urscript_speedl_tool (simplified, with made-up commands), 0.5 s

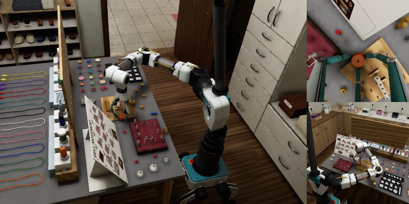R -123 1197 1191, 0 100 0, -58 0 82, 58, tips 0 -35 200, 31 18 200, -30 18 200. Base. Camera 1228, 4 67 74, 100 -6 0

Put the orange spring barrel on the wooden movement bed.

speedl(in_tool([0.001, 0.001, 0.001, 0.00, 0.00, 0.00]), a=5)
rq_move(188)
set_thumb([0.000, 0.017, 0.001])
set_index([-0.015, -0.009, 0.000])
set_middle([0.013, -0.007, 0.001])
set_base([0.000, 0.000, 0.000])
